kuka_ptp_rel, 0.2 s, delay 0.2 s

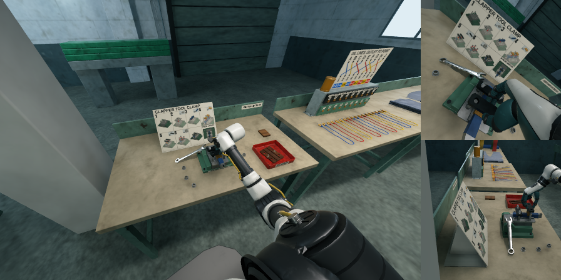R joints 18 29 99 21 -81 17, 520 -397 1002, 0 4 -100, 97 -22 -1, 23, tips 15 27 124, 23 65 125, 7 65 125, -10 43 55, -22 41 51. Torso joints 456. Base. Camera 63 -51 1568, 65 -41 -65, -53 -85 0

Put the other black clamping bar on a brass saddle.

PTP_REL {A1 -0.01, A2 -0.08, A3 -0.04, A4 -0.08, A5 0.04, A6 -0.03}
GRIP(7.9)
